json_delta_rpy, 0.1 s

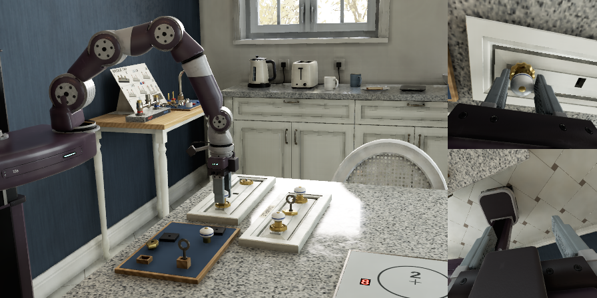R 289 -318 286, 0 0 -100, 0 -100 0, 94. L 417 382 49, -1 1 -100, -16 99 1, 42. Base. Camera 1188 -900 551, -50 84 -24, 86 50 -3

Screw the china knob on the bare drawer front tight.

{"left": {"position": {"x": 0.0, "y": -0.6, "z": -0.2}, "rotation": {"roll": 0.2, "pitch": 0.1, "yaw": 12.6}}}
